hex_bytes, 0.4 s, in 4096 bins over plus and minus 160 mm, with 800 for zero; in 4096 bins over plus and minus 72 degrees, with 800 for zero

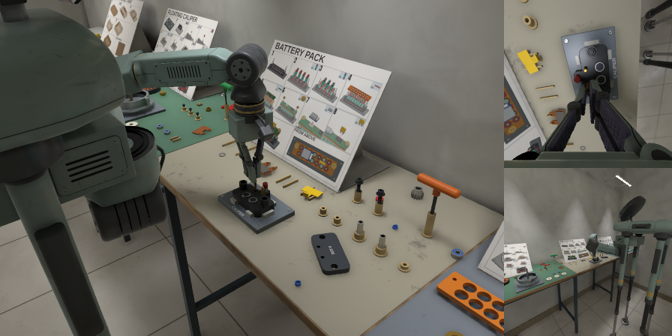R -23 487 791, 0 100 0, -90 0 -43, 5. Base. Camera 572, -3 52 86, 100 5 0

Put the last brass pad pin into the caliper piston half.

8007FF874800800800FFE800800800
